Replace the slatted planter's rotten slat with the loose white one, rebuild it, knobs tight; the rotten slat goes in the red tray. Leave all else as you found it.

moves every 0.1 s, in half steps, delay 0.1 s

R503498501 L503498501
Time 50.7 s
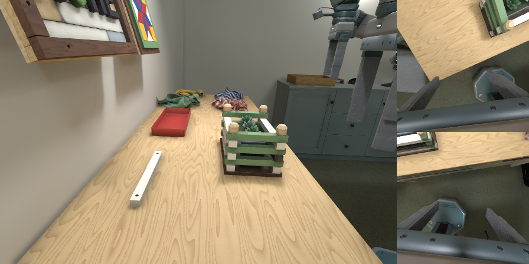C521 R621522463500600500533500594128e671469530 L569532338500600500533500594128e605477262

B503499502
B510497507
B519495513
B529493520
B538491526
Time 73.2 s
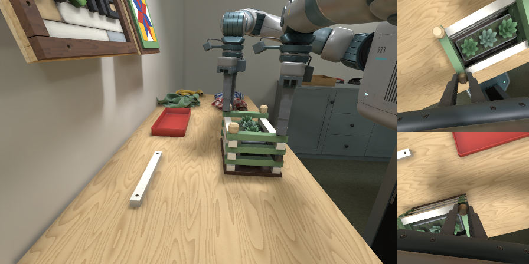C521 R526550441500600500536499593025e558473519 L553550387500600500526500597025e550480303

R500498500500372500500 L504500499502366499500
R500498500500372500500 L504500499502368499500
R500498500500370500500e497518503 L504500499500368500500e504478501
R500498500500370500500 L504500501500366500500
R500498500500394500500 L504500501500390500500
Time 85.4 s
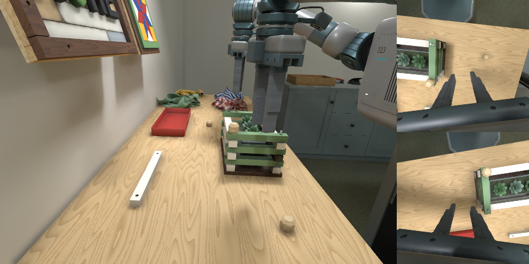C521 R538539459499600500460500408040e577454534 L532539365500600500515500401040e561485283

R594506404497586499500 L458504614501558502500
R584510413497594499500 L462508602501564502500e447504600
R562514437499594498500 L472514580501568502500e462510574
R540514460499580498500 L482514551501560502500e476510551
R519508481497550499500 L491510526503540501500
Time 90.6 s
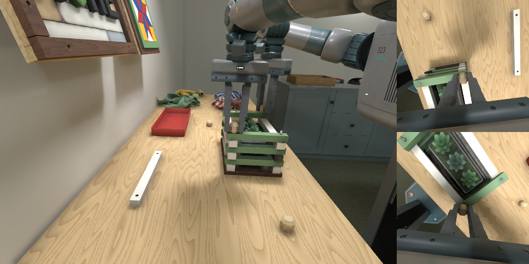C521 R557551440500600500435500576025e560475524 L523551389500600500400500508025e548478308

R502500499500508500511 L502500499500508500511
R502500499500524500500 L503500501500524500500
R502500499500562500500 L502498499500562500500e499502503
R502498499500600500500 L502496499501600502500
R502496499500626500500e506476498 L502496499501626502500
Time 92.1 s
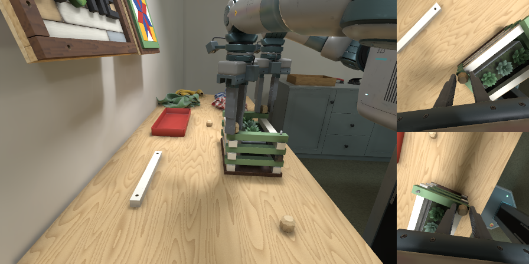C521 R557551440501600500600499509036e563463522 L523551389501600500564499577036e547486307

R502498499500642500500e508470491 L503498501501640502500
R502498499498642501500 L503498501500640500500
R503498501500640500500 L502498499500642500500e497508505
R503498501500640500500 L502498499500642500500
R502498499500640500500e509468487 L502498499501642502500
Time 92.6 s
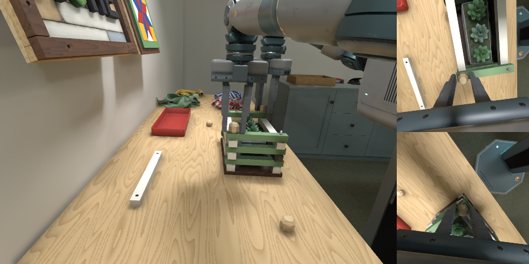C521 R557551440500600500557500418036e565457520 L523551389501600500598499482036e546488307

R502498499500640500500 L502498499501640502500
R502498499500640500500 L502498499501640502500
R502498499500642500500e511464482 L502498499500640500500
R502498499500634500500 L502498499500634500500
R502498499500594500500 L503498501500594500500
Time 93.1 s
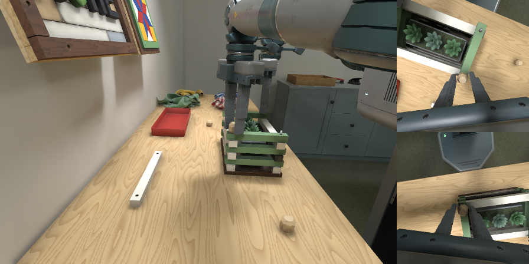C521 R557551440500600500456500410036e567450517 L523551389500600500533500406036e546491307

R502498499500548500500 Le499502503
L503500501500516500500
L502498499
hold
hold
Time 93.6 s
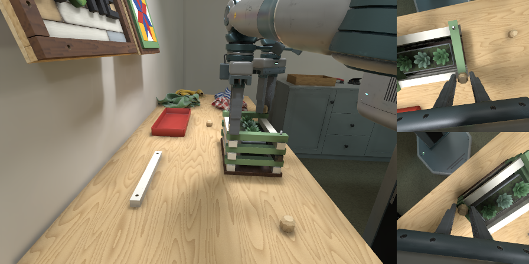C521 R556551440500600500424500435036e568446516 L523551389500600500492500400036e546491308

R502498499500492500464 L502498499501492502464
R502498499500478500500 L503498501501478502500
R503498501501440502500 L503498501500444500500
R503498501501402502500 L502498499500408500500
R503498501500376500500e488534514 L502498499500382500500e503490501
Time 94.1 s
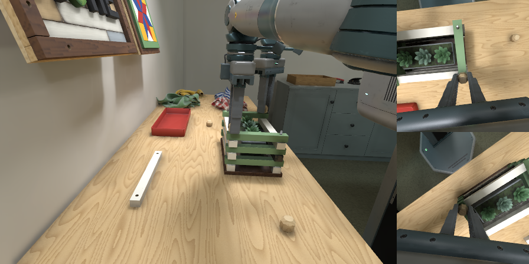C521 R556551440500600500433500425025e567447516 L523551389500600500505500400025e546491308

R503498501500364500500 L502498499500372500500
R503498501500362500500 L502498499500368500500
R503498501500362500500e489536512 L502498499500368500500
R503498501500362500500 L502498499500368500500e501490502
R503498501500360500500 L502498499500370500500
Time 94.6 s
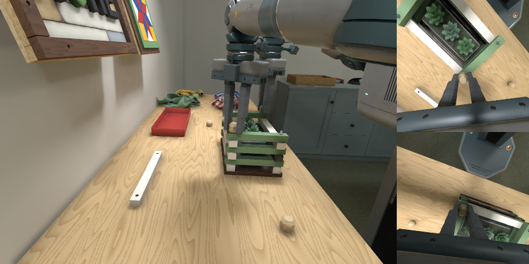C521 R556551440500600500525500403025e565455519 L523551389500600500583500444025e546489307

R503498501500360500500 L502498499500370500500
R503498501500360500500e490532509 L502498499500368500500e501490502
R503498501500362500500 L502500499500368500500
R503498501500362500500 L502500499500368500500
R503498501500360500500e492530509 L503500501500368500500e501488502
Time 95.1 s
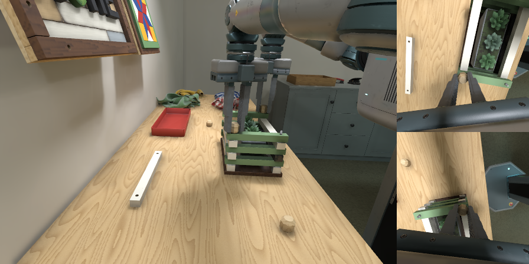C521 R556551440500600500596500472025e563461521 L523551389500600500592500538025e547487307

R503498501500360500500 L503500501500368500500
R503498501500360500500e494526506 L502500499500370500500
R503498501500360500500 L502500499500370500500
R503498501500360500500e495526506 L502500499500370500500e500488500
R503498501500362500500 L502500499500368500500
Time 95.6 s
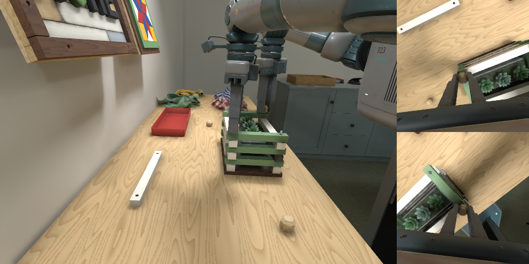C521 R557551440500600500572500569025e561467522 L523551389500600500520500598025e547484307

R503498501500362500500e495524504 L502500499500368500500
R503500501500362500500 L502500499500368500500
R503500501500360500500e495524506 L502500499500368500500
R503500501500360500500 L502500499500368500500e503484501
R503500501500360500500 L502500499500368500500
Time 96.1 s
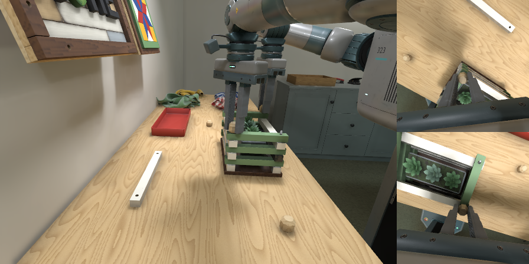C521 R557551440500600500477500597025e560473523 L523551389500600500429500571025e547481308

R503500501500368500500 L502500499500376500500
R503500501500408500500 L502500499500414500500
R502500499500452500500 L502500499500454500500
hold
hold
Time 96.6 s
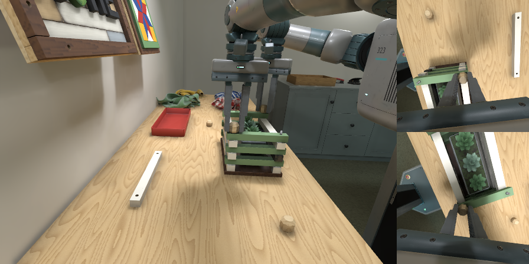C521 R556551440500600500413500550025e560477524 L523551389500600500400500502025e548478308

hold
hold
R503500501500508500511e502494499 L502500499500510500511
R503500501500522500500 L502500499500524500500
R502498499500560500500 L502500499500562500500
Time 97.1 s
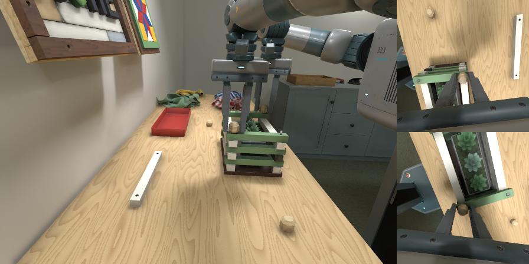C521 R557551440500600500414500551036e560477524 L523551389500600500400500502036e548478308

R502496499500598500500e501486497 L503498501500598500500e498512501
R502498499500624500500 L503498501500626500500
R502498499500634500500e504480499 L503496501501636502500
R502498499500638500500 L502498499500638500500
R502498499500640500500e505474496 L502498499500638500500
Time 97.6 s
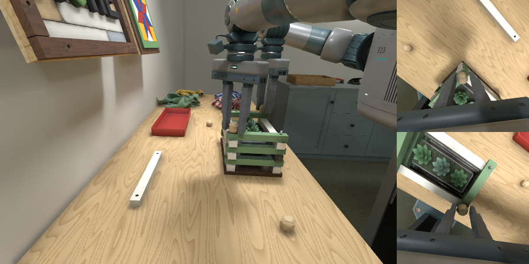C521 R557551440500600500474500597036e560474524 L523551389500600500431500572036e548480308

R502498499500640500500 L502498499500638500500
R502498499500640500500 L502498499500640500500e497516499
R504498499500640500500 L502498499500640500500
R502498499500638500500e507474496 L502498499500640500500
R502498499500638500500 L502498499500640500500e497514503
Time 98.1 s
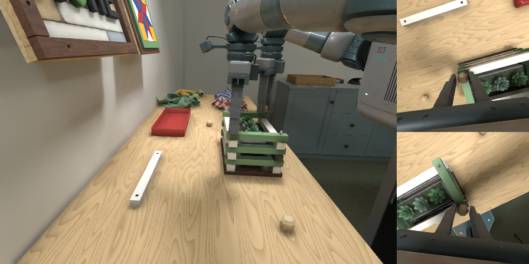C521 R557551440500600500571500571036e561468523 L523551389500600500528500596036e547484307

R502498499500638500500 L502498499500640500500
R502498499501640502500 L502498499500638500500
R502498499501640502500e506476494 L502500499500638500500e497514503
R502498499500640500500 L503500501500638500500
R502498499500640500500e508472493 L502498499501640502500
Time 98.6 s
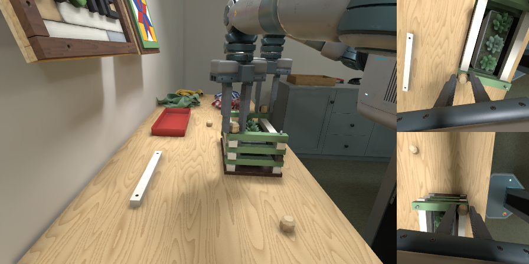C521 R556551440500600500597500475036e563462521 L523551389501600500597499525036e547487307

R502498499500640500500 L502496499501640502500
R503498501501638502500e507468489 L502498499501640502500
R502498499501638502500 L502498499500640500500
R502498499500638500500e509468487 L503498501500640500500e497508503
R502498499500640500500 L502498499500638500500
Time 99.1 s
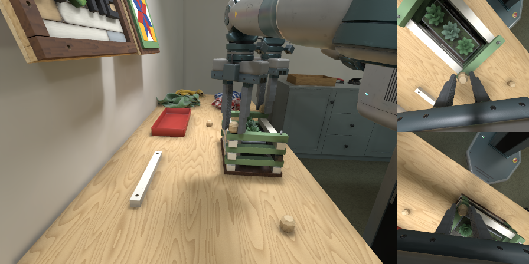C521 R557550440500600500527500404036e565455519 L523551389500600500570500428036e546490307

R502498499500640500500 L502498499500638500500
R504498501500640500500e512466484 L502498499500638500500
R502498499500638500500 L503498501500640500500
R502498499500638500500 L503498501501640502500e499506503
R502498499500632500500 L502498499501632502500
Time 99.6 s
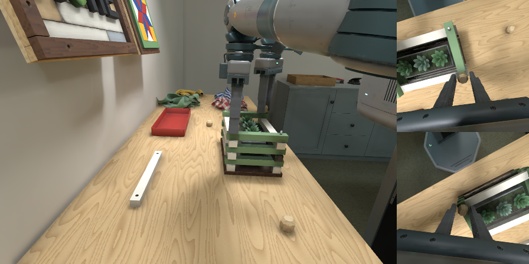C521 R557551440500600500430500428036e567448516 L523551389500600500473500404036e546492308

R503498501500594500500 L502498499500592500500
R502498499 L502498499500548500500
hold
hold
hold
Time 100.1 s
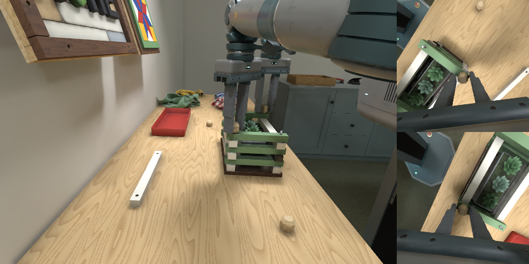C521 R557551440500600500404500472036e569443514 L523551389500600500429500429036e546492308

L502498499500500500500
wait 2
R502498499500494500464 L502498499500492500464
R502498499500480500500 L502498499500478500500
R503498501501440502500e494516506 L502498499500440500500
R503498501501402502500 L502498499500402500500
R503498501500374500500 L502498499500376500500
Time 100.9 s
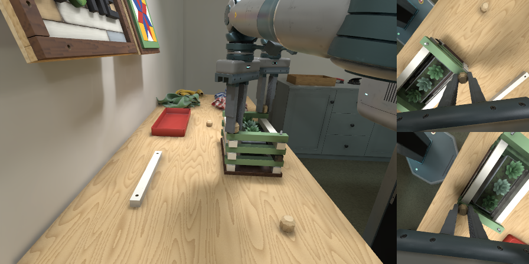C521 R557550440500600500409500460025e569444514 L523551389500600500439500420025e546492308

R503498501500366500500e485540519 L502498499500364500500e500490500
R503498501500362500500 L502498499500360500500
R503498501500362500500 L502498499500360500500
R503498501500360500500e488538514 L502500499500360500500
R503498501500360500500 L502500499500362500500e501488502
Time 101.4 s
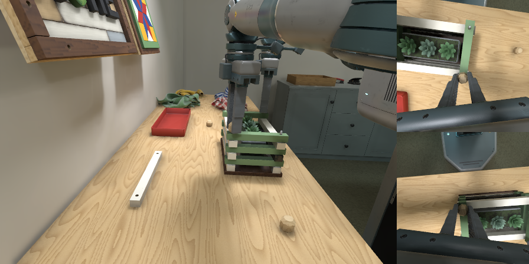C521 R556550440500600500483500402025e566452518 L523550389500600500532500405025e546491308

R503498501500360500500 L502500499500362500500
R503498501500362500500e490534509 L502500499500360500500
R503498501500362500500 L502500499500360500500
R503500501500360500500e490532509 L502500499500360500500
R503500501500360500500 L502500499500362500500
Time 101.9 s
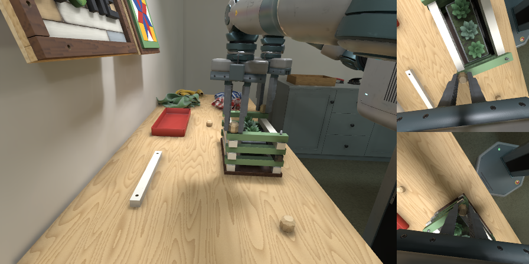C521 R556550440500600500576500435025e564459521 L523550389500600500598500480025e546488307

R503500501500360500500 L502500499500362500500e501488502
R503500501500362500500 L502500499500360500500
R503500501500362500500e494528506 L502500499500360500500
R503500501500360500500 L502500499500360500500
R503500501500360500500 L502500499500360500500e501484504
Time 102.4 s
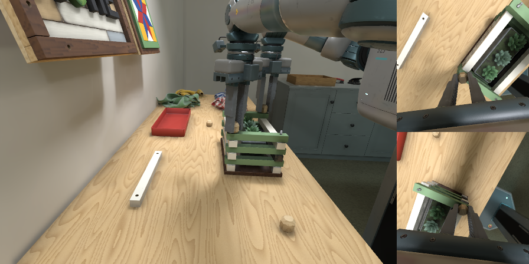C521 R556550440500600500594500533025e562465522 L523550389500600500566500575025e547485307

R503500501500360500500 L502500499500360500500
R503500501500360500500e494526506 L502500499502360499500
R503500501500360500500 L502500499502362499500
R503500501500362500500e495524506 L502500499500362500500
R503500501500362500500 L502500499500362500500
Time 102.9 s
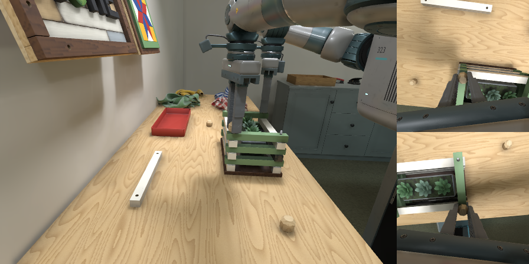C521 R556550440500600500518500598025e561471523 L523550389500600500469500595025e547482308

R503500501500368500500e497524503 L502500499500368500500e502486499
R503500501500406500500 L502500499500406500500
L502500499500450500500
R503500501500484500500
hold
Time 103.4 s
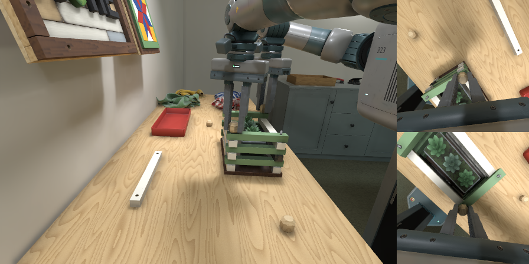C521 R556550440500600500441500581025e560475524 L523550389500600500410500543025e548479308

hold
hold
R503500501500508500511 L502500499500510500511
R503500501500522500500 L502500499500524500500
R502500499500562500500 L502498499500562500500
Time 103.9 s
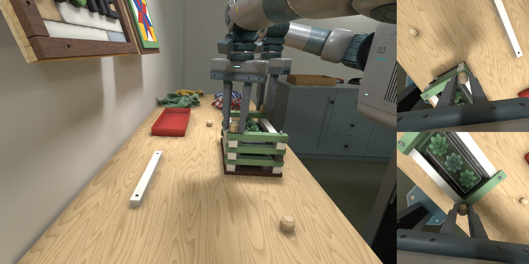C521 R557550440500600500440500580036e560475524 L523550389500600500409500542036e548479308

R502498499500600500500e503482495 L503498501500600500500
R501498497500628500500 L502498499500626500500
R502496499500638500500 L502498499500636500500e496516501
R502498499500640500500 L502498499500640500500
R502498499500640500500e505476496 L502498499500640500500
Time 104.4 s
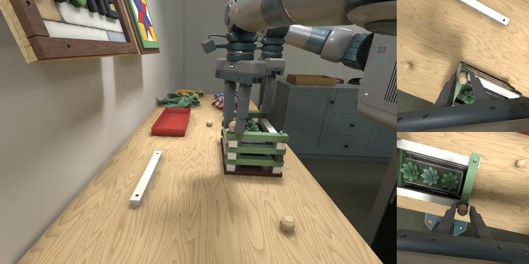C521 R557551440500600500507500600036e561472524 L523551389500600500458500591036e547482307

R504500499500640500500 L503498501500640500500
R502498499500640500500e506472494 L502498499500640500500e496514501
R504498499500642500500 L502498499500642500500
R502498499500642500500e506472494 L502498499500642500500
R502498499500640500500 L502498499500642500500
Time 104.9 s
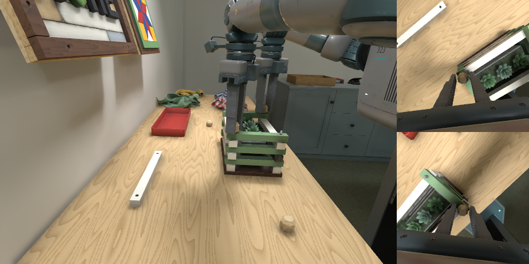C521 R556550440500600500590500544036e562466522 L523550389500600500558500582036e547485307

R502498499500640500500 L503500501500640500500e497516503
R502498499500640500500e508472493 L503498501500640500500
R503498501500642500500 L502498499501640502500
R502498499500642500500 L502498499501642502500e498514501
R502498499501640502500 L502498499500642500500
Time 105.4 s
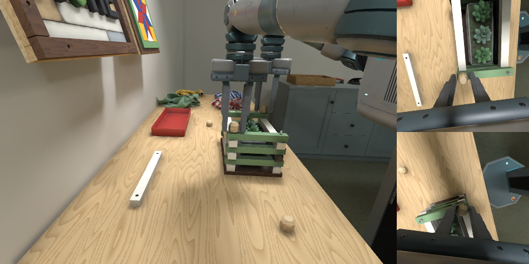C521 R557550440501600500582500443036e564459521 L523550389500600500599500490036e546488308

R502498499501640502500e509468487 L502498499500640500500
R502498499500640500500 L502498499500640500500e497510505
R502498499500640500500 L502498499500640500500
R502498499500640500500 L502498499500642500500
R503498501500642500500e511462482 L503498501500642500500e500510500
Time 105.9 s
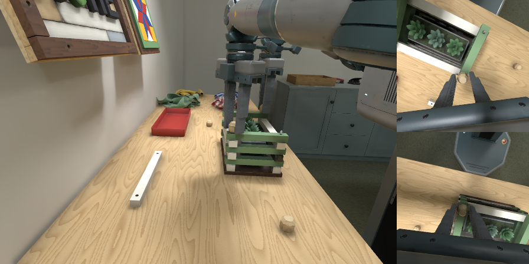C521 R556550440500600500491500400036e566452518 L523550389500600500540499408036e546490308

R502498499500634500500 L503498501500634500500
R502498499500594500500 L502498499500594500500
R504498499500548500500
R503498501
hold
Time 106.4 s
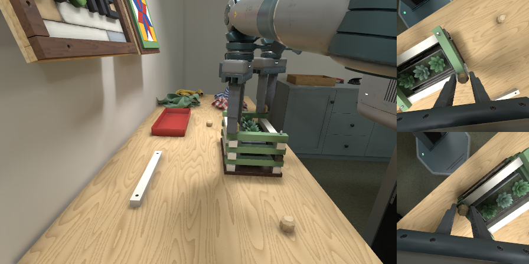C521 R557550440500600500421500439036e568446515 L523550389500600499460500408036e546492308

hold
hold
R502498499500492500464 L504498501501492502464
R502498499500480500500 L503498501501478502500
R503498501500444500500 L502498499500442500500
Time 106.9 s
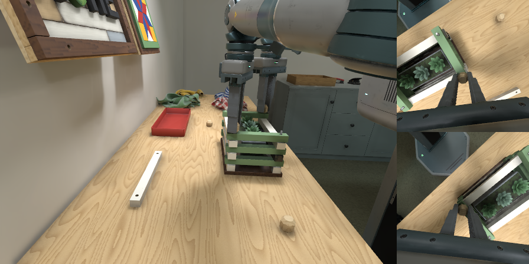C521 R557550440500600500422500438025e568446515 L523550389500600500461500408025e546492308

R502498499501408502500 L502498499500404500500e500496500
R502498499501384502500 L502498499500378500500
R502498499500374500500 L502498499500366500500
R502498499500372500500e489534512 L502498499500364500500e502490499
R502498499500372500500 L502498499500364500500
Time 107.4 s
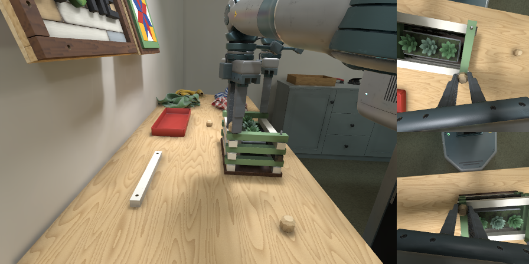C521 R557550440500600500483500402025e566451518 L523550389500600500536500407025e546491308

R502500499500372500500 L502498499500364500500
R502500499500372500500e491532511 L502498499500362500500e497490499
R502500499500370500500 L502498499500362500500
R502500499500370500500 L502498499500362500500
R502500499500370500500e490530509 L502498499500364500500e501488502
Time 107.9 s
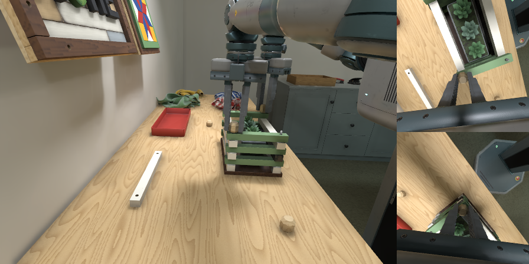C521 R557550440500600500571500430025e564458520 L523550389500600500598500482025e546488307

R502500499500372500500 L502498499500364500500
R502500499500372500500 L502500499500364500500
R502500499500372500500e492528509 L502500499500362500500e501488502
R502500499500372500500 L500500500500362500500
R502500499500370500500 L500500500500362500500
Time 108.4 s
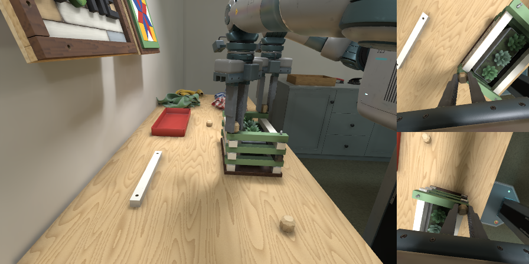C521 R557550440500600500598500518025e562464522 L523550389500600500566500575025e547486307

R502500499500370500500e494528506 L500500500500364500500
R502500499500370500500 L500500500500364500500e501484504
R502500499500372500500 L500500500500364500500
R502500499500372500500 L500500500500362500500
R502500499500372500500e495524504 L500500500500362500500
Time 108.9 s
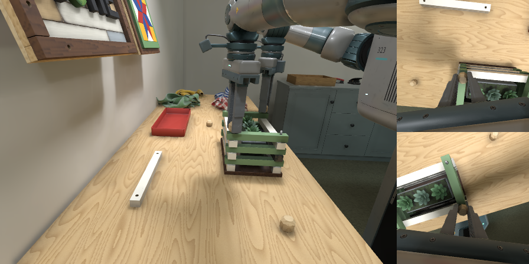C521 R556550440500600500541500591025e561469523 L523550389500600500471500596025e547482307

R502500499500370500500 L500500500500362500500
R502500499500370500500 L502500499500364500500e501484504
R502500499500378500500 L502498499500370500500
R502496499500414500500 L502494499500408500500
R502492499 L502490499
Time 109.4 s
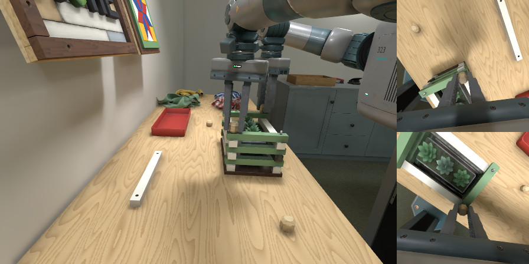C521 R557550440500600500450500587025e560474524 L523550389500600500404500527025e548479308

R502490499
hold
hold
hold
hold
R502484499 L502484499
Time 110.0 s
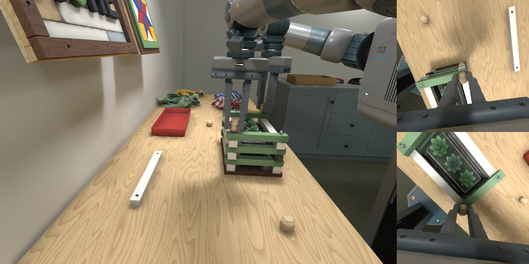C521 R557549440500600500441500581025e560475524 L523549389500600500401500515025e548477308

R502470506 L501470496500502500500
R504462539500508500500e532478534 L488460476500514500500
R507466575500514500500 L476464455500528500500
R509476604500516500500 L461474437500532500500
R509486617502514499500 L457486430500530500500
